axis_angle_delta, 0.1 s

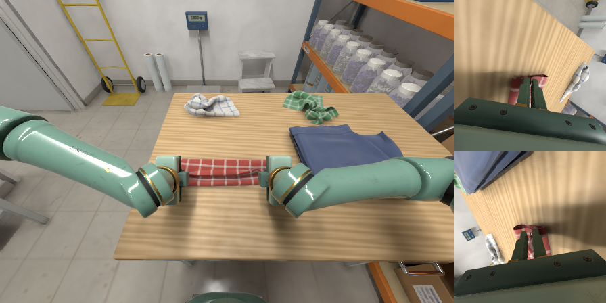R 464 -120 829, 64 1 -77, -77 0 -64, 11. L 465 139 826, 64 1 -77, 77 2 64, 5. Base. Head 0 50. Camera 195 0 1251, 64 0 -77, 0 -100 0

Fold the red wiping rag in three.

right position: -0.2 0.0 0.2; rotation: -0.74 0.10 -0.66 0.1; gripper: 2.2
left position: -0.2 0.0 0.2; rotation: 0.86 0.03 0.52 0.1; gripper: 2.2
base: 0.0 0.0 0.0
